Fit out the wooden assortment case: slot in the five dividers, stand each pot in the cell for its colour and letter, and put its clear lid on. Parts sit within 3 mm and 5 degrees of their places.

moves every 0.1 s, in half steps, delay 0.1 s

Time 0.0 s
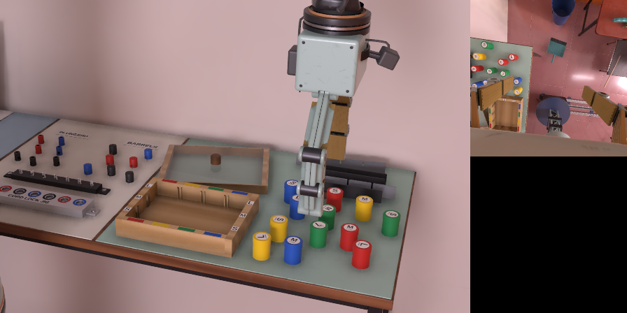C526 R535625476500600500470500405176e461449481

hold
B500495500
B500483500
B500468500
B500456500
B500451501
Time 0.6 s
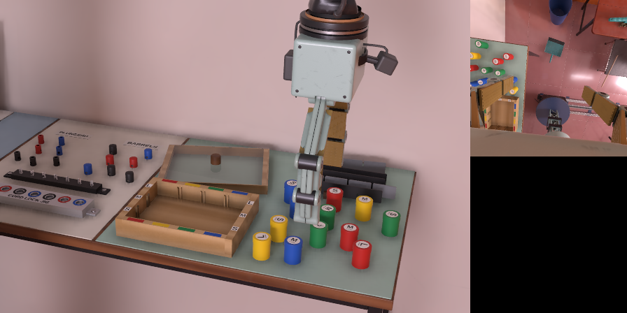C526 R532625466500600500470500405176e457449470

B500455501
B500467501
B500484501
B500497508
B500502524
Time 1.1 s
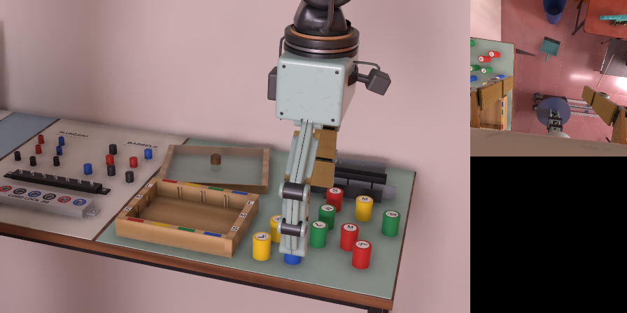C526 R528625453500600501470501404176e453449457

B500501543
B500500553
B500500552
B500500539
B500499520
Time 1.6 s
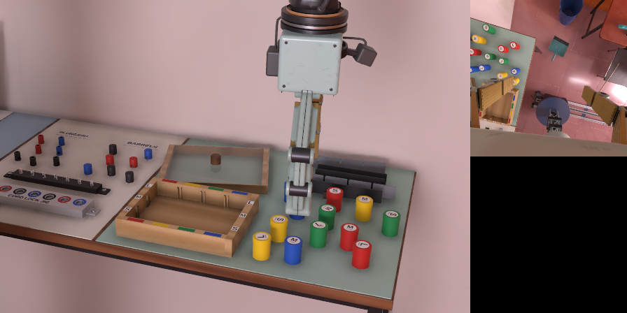C526 R527625482500600499486499401176e453449473

hold
hold
hold
hold
hold
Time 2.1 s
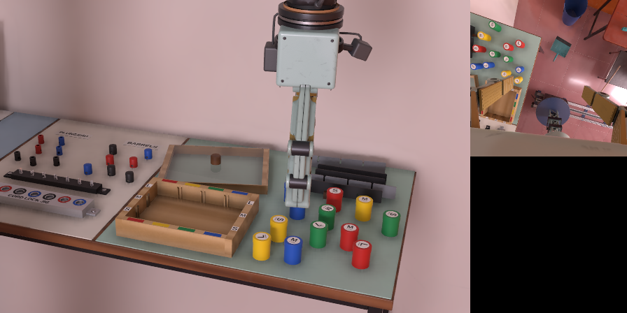C526 R527625482500600500487500401176e453449473

R506506513500500500460
R511512531500502500460
R521524559500502500460
R529530581500504500500
R537538598500504500460
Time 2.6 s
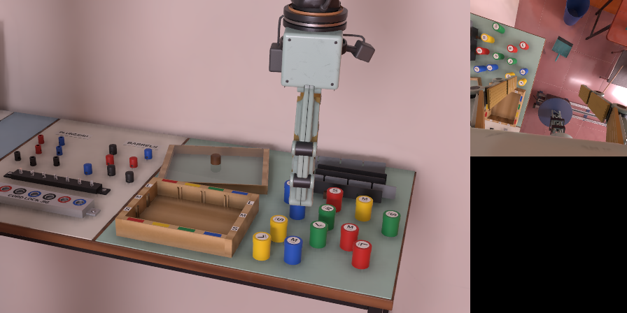C526 R531629493500600500485500401149e458453480

R536538602501504498460
R538540603502504497460
R539540601504504498460
R539540601504504498460
R538538603504504498460
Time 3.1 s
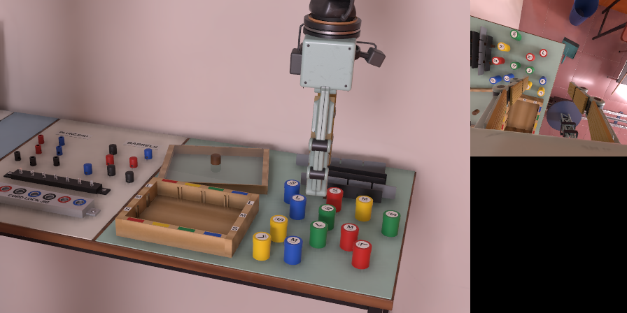C526 R541639519499600499481499402098e469465497

R538538603502504497460
R541540603502506497460
R539540601504506498460
R538540603504504498460
R538540603505504496473
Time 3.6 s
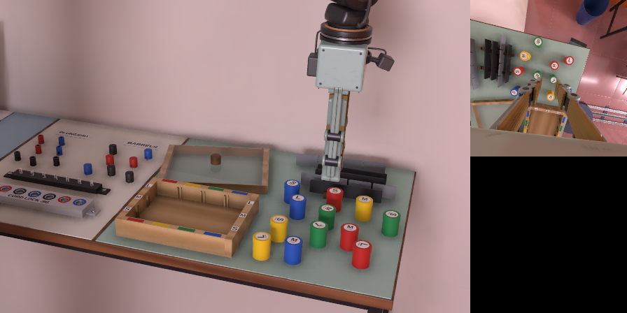C526 R551649546498600498477498403026e478480514

R538540603505504496500
R539538601505504496500
R541540603504504498500
R538540603502506497500
R539540599
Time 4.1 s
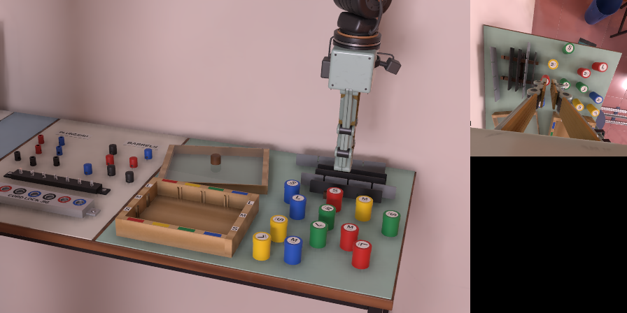C526 R560660572498600498472498404013e484497530

R533538585505504496500
R528540568
R517538540505502496500
R509534520
R504522505
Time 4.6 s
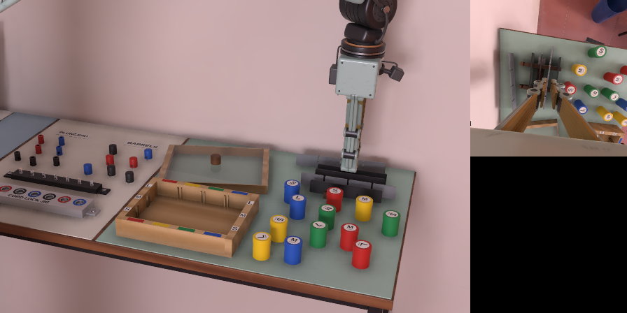C526 R566669587499600499470499405013e488511539

R502510501
R501502498
hold
hold
R498510499
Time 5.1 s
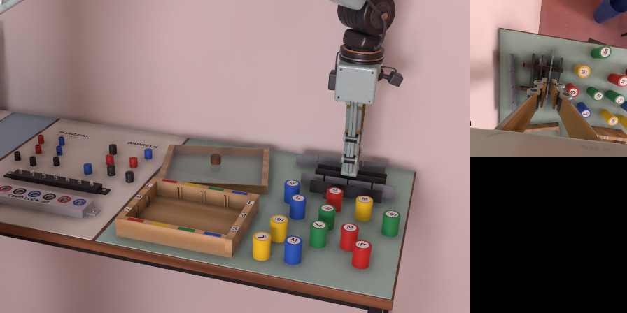C526 R566671587500600500470500405013e488511539

R498520499
R498530499
R498530499
R500524500
R500518500
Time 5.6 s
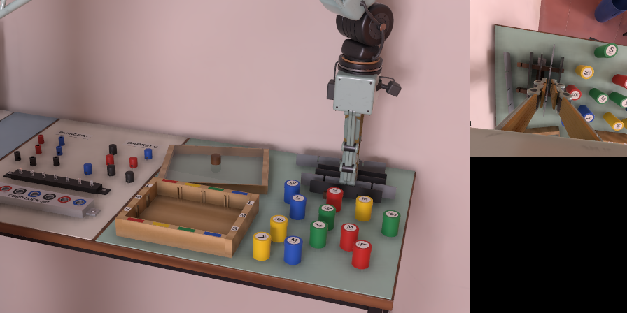C526 R566677587500600500470500405013e490515540

hold
hold
hold
R500500500500502500487
hold
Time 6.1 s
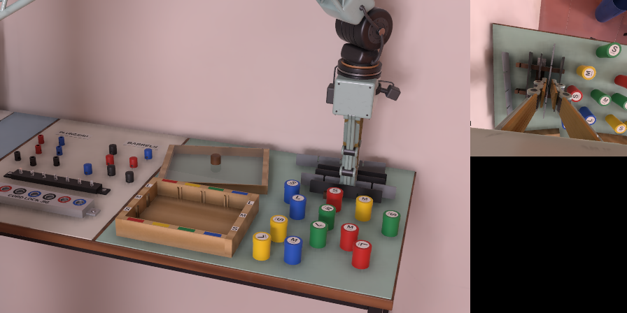C526 R566678587500600500470500405013e490515540

hold
hold
hold
hold
hold
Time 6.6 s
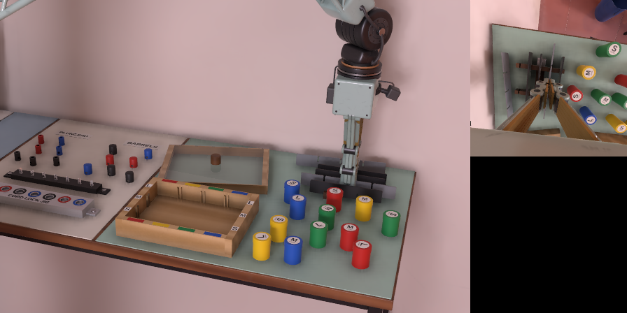C526 R566678587500600500469500405002e490516540

hold
R500488500
R500470500
R500440500
R494422498
R466426486
R434452469
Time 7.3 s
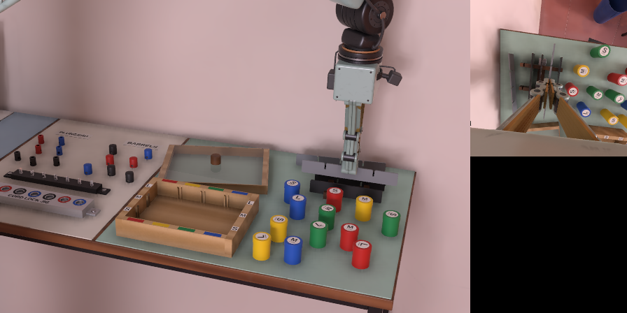C526 R565666587501600501469501405002e485504537

R412478460
R405492455
R401500455
R401500455
R401498455
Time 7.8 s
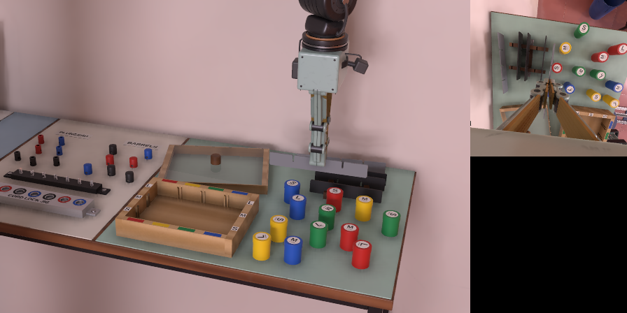C526 R542661576502600501469502405002e474486533

R403500454
R402502453
R402502453
R402500453
R401500455
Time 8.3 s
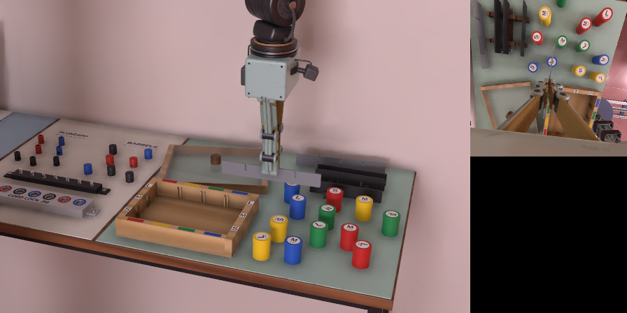C526 R516661564502600501469502405002e463474529

R401500455
R402502456
R405500455
R407500456
R418504461
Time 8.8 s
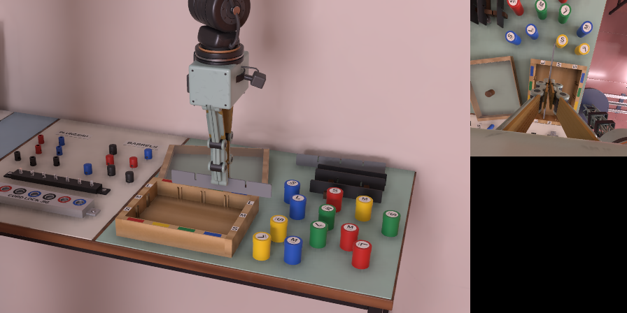C526 R491661552502600501469502405002e454466527

R434510469
R460518481
R480524490
R495522497
R500514500
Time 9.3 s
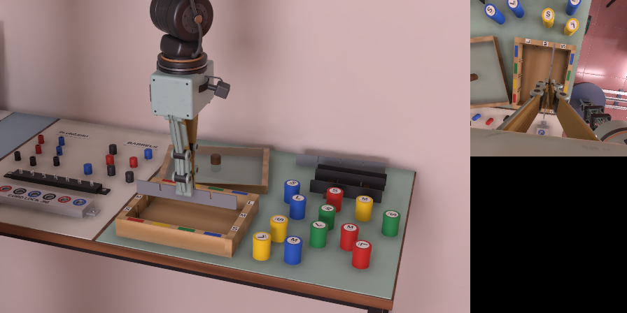C526 R479665547500600500469500405002e454467529

R500506500
R500504500
R500502500
hold
hold
hold
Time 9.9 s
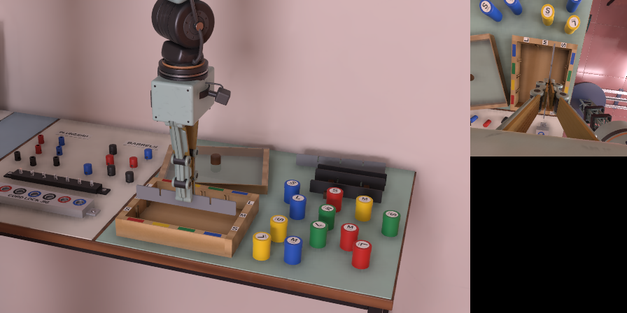C526 R479667547500600500469500405002e455468529

R498506499
R498512499500498500500
R499518497
R501520498
R502522501
R499524502
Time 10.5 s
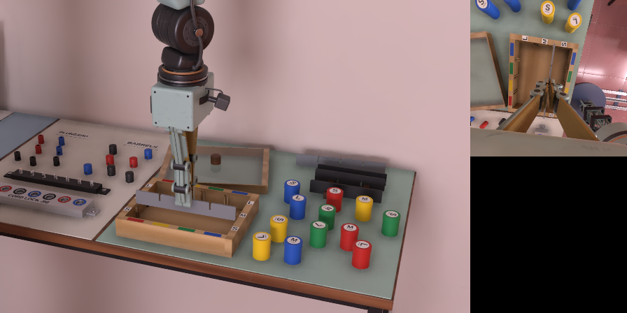C526 R479670546500600500470500405002e458471531

R500530500
R503534499
R500530500
R500520500
R500510500
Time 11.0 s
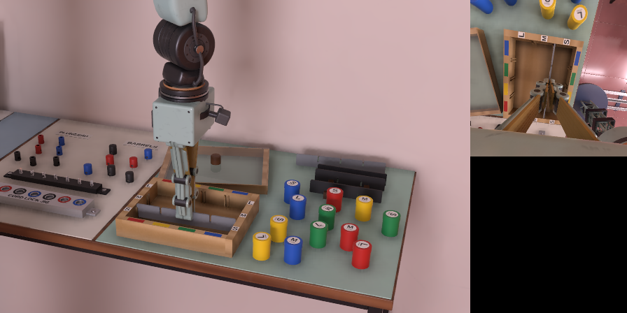C526 R479678546500600500470500405002e463477535

hold
hold
hold
R500502500499500497510
R500502500499500497506
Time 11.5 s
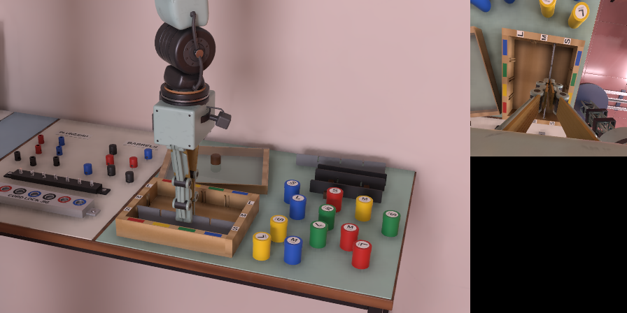C526 R479678546499600500470500405002e463477535

hold
hold
R500492500
R500478500
R505458503
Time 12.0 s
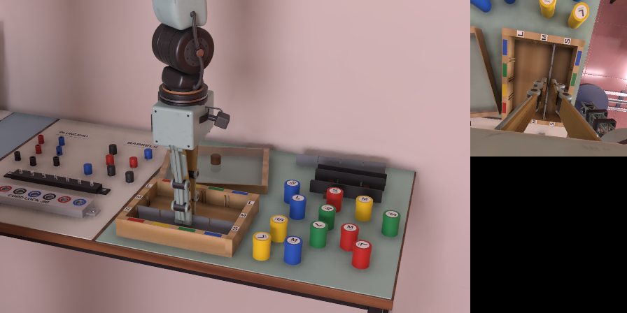C526 R479678546500600500470500405012e462476534

R516436513
R537438531
R563464550502498501500
R582492565503496499510
R589502569
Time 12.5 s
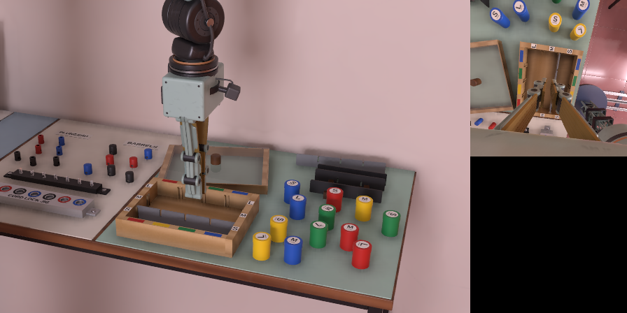C526 R488666554500600501471501404012e457470531

R585500571504498498500
R588502571507498497500
R586502570507496497500
R586500570507496497500
R588502571
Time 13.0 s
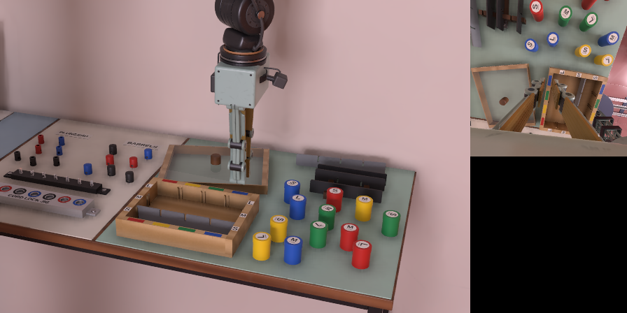C526 R510666572500600503474503404022e464479536

R588502571506498494500
R586502570508498495500
R586502570508498495500
R589502569508496495500
R588504571
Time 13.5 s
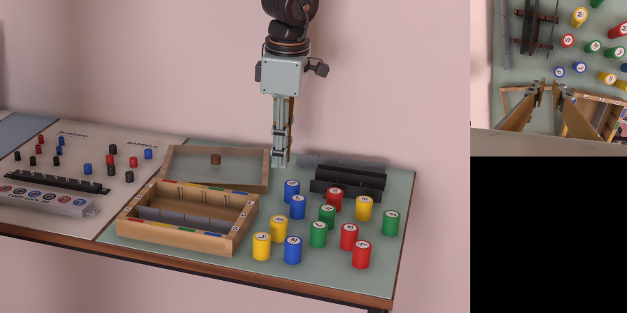C526 R532666590500600506475505403022e473492541

R586502570506498494500
R585502571506498494500
R585502571508496495500
R584502569508496495500
R575510560508498495500
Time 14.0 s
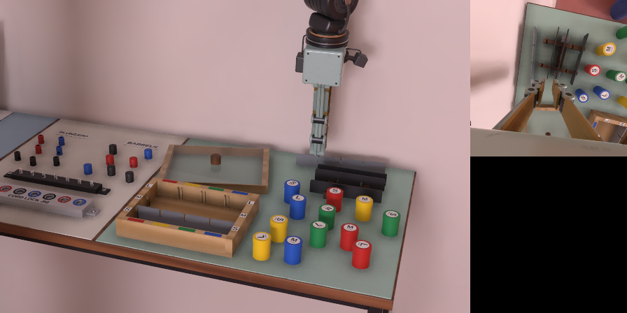C526 R554665607500600508479508403022e481508547

R562522552
R544532535506500494500
R521536519
R507526507
R501518503
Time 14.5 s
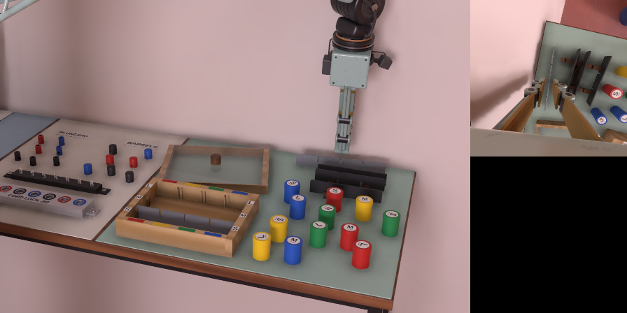C526 R566671617501599511479511403022e486521551

hold
hold
hold
hold
R498510499
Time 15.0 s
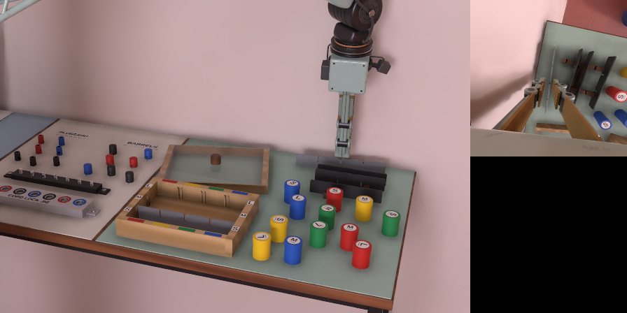C526 R566673617503599512479512403022e486520551

R497518501
R497528501
R497530501
R500524500
R500516500
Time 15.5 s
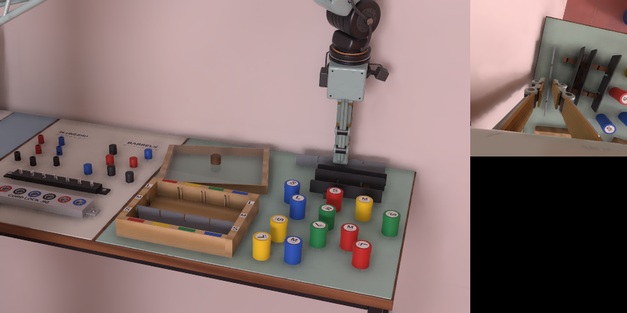C526 R565678617503599512479512403022e487524552

hold
R500508500500500500478
hold
hold
hold
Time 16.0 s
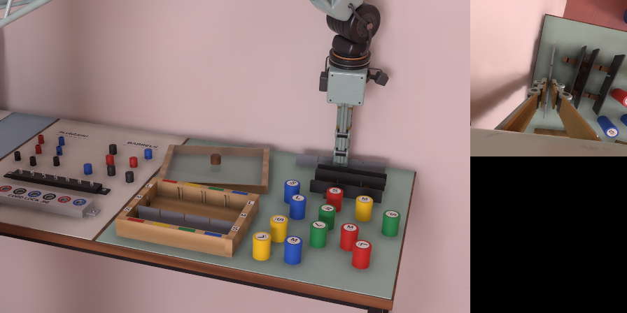C526 R566680617502599511479512403003e487525552

hold
hold
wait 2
R500484500
R500466500
R500434500
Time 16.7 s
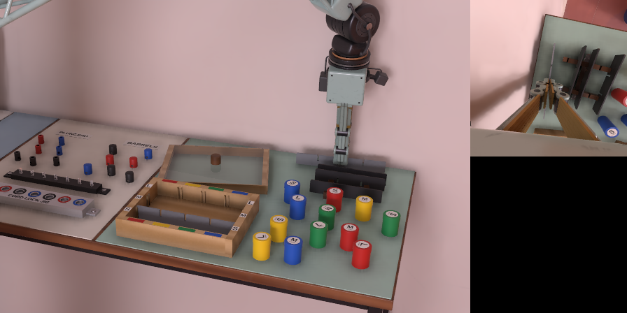C526 R565677617503599512479512403002e487522551

R495416497
R469420478
R442446458496502502500
R418476442
R410492437495502504500
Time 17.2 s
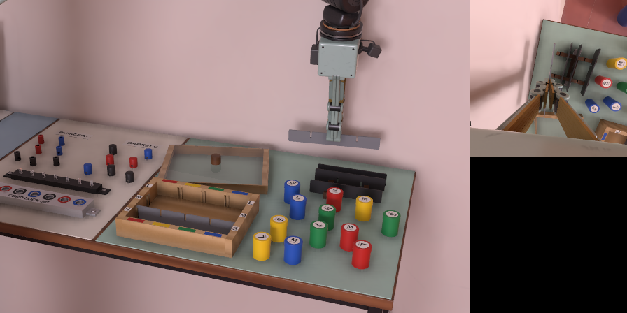C526 R555661610504599512478512403002e478503546

R406500435492502505500
R405500434491504506500
R405500434
R406502432492502505500
R406502435492504505500
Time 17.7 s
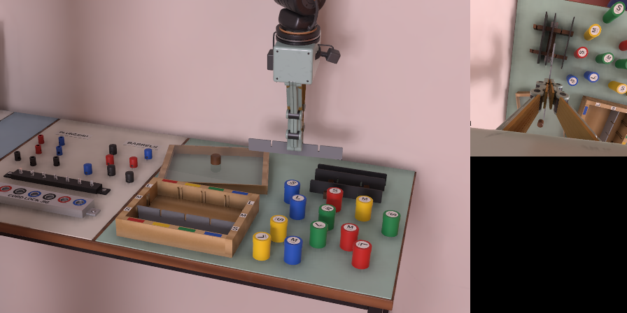C526 R531661593504600509476509403002e468486540

R406502435491504506500
R406500435
R405500434494502506500
R405500434494504506500
R405502434491504506500
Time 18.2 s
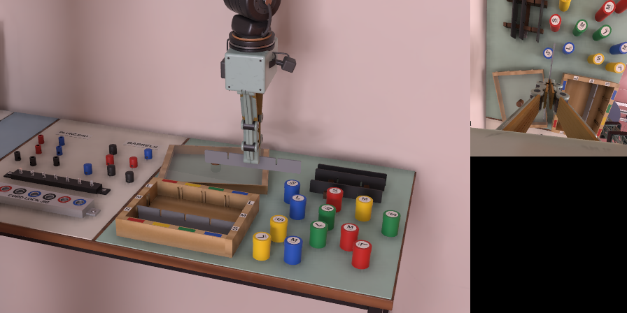C526 R507661576503600505473506404002e458474535

R406502435491504506500
R410502437
R422504445495502504500
R435508453494502506500
R459518471
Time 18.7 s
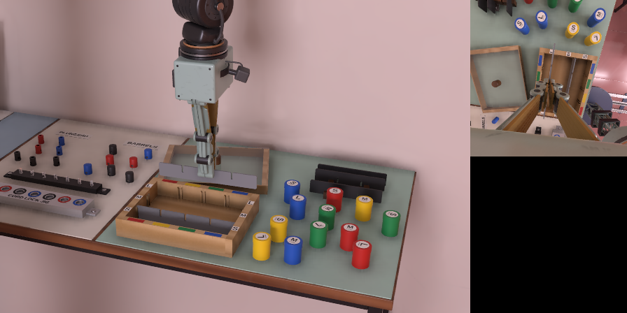C526 R485662561502600502471502404002e451467533

R480526487
R493526496
R498516499
R500506500
R500504500
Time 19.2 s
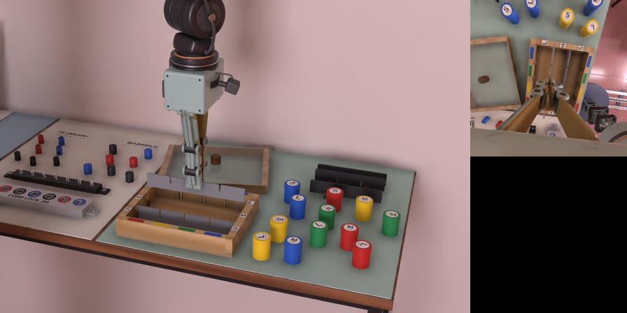C526 R483666559500600500470500404002e454470535

hold
hold
hold
R499506502
R498512503500502500500
R498520503
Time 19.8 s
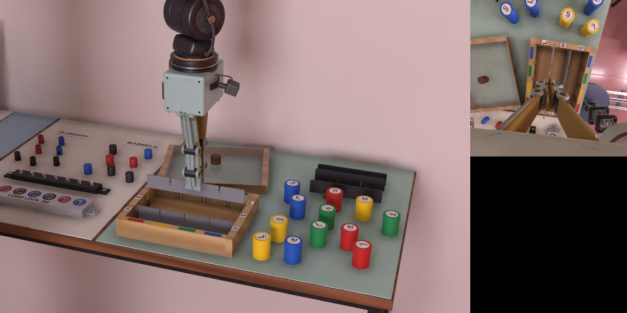C526 R483668559500600500470500405002e454471536

R499520502
R500522500
R500522500
R500530500
R500534500
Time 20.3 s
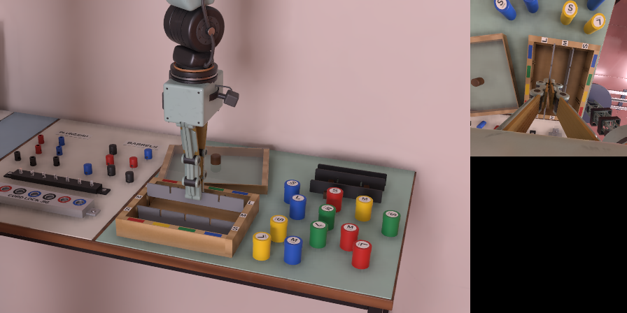C526 R482674559500600500470500405002e458476539

R500530500501500498500
R500522500
hold
R500504500
hold
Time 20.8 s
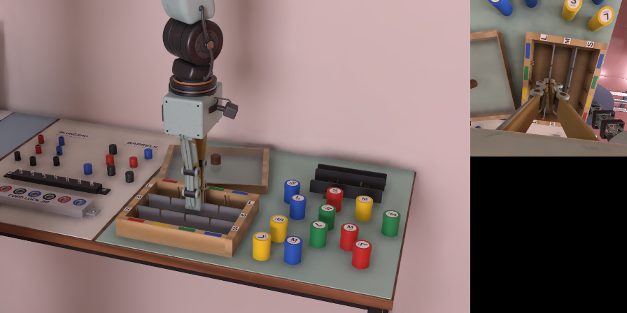C526 R482678559500600500470500405002e460479541

hold
R500502500500500500510
R500502500500500500506
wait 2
R500492500
R500476500
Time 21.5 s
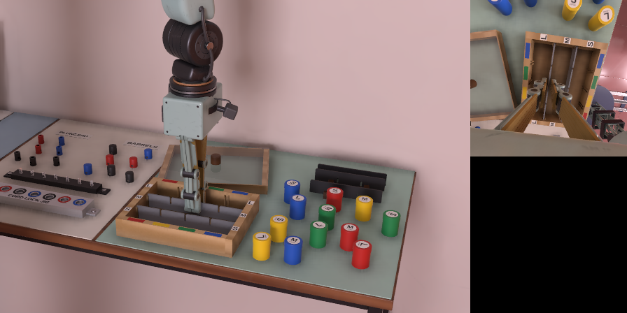C526 R482679559500600500470500405012e460479541

R511454502
R526434505
R553438513
R583464523
R608492529
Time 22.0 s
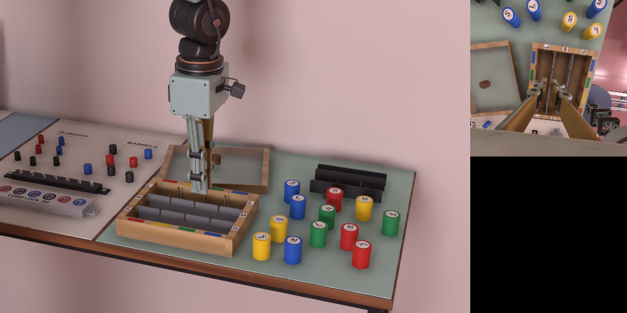C526 R490666561501600501470501405012e457472534

R615504529
R613502528
R613502528499500497500
R613502528
R615502529
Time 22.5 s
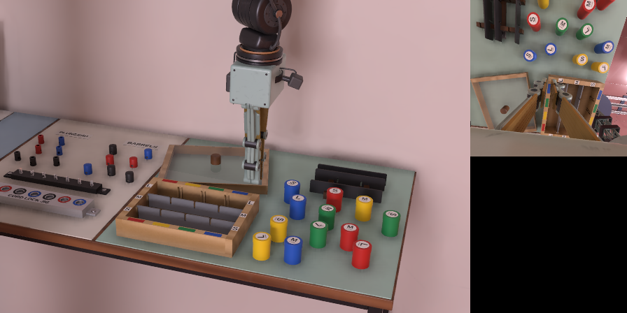C526 R518665568498600499470499405012e469482533

R615502529
R614502530
R612504529
R611504527
R602506526
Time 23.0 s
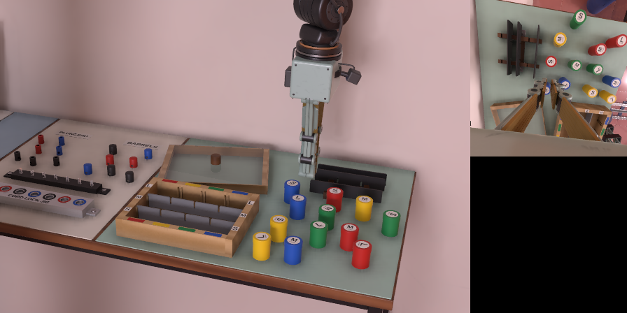C526 R547665576498600499470498405012e481496534

R589510524
R565520518
R537530509
R515528503
R503520499
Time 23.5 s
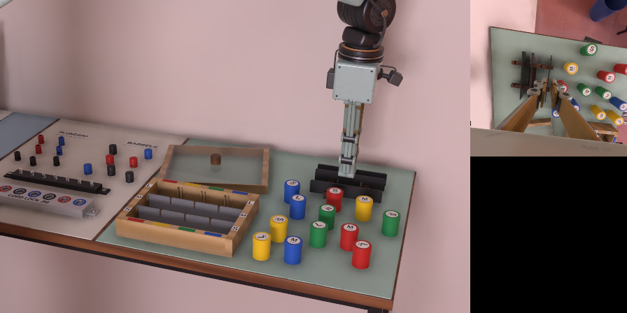C526 R564669580499600499470499405012e489508536

R500508500
hold
hold
hold
R497508501
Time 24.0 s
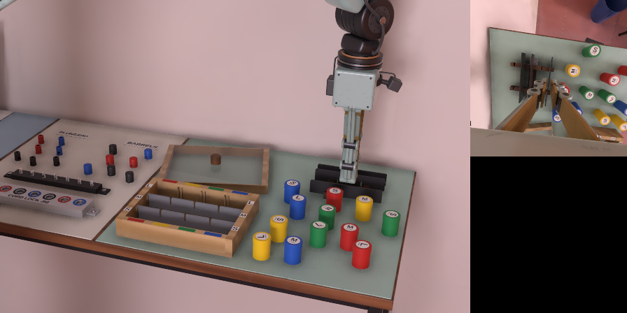C526 R564671580500600500470500405012e488508536

R496518502
R496528502
R499530502
R500526500
R500518500
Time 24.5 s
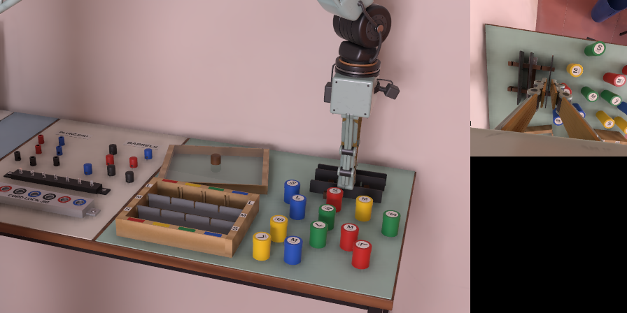C526 R564677581500600500470500405012e490511537

hold
R500502500
R500500500500500500488
hold
hold
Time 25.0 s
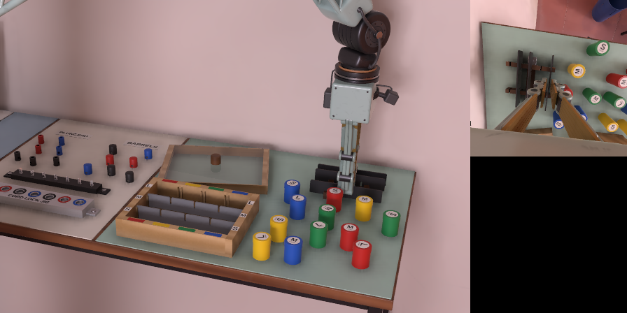C526 R564678581500600500470500405012e490512537

hold
hold
hold
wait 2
R500486500
R500468500
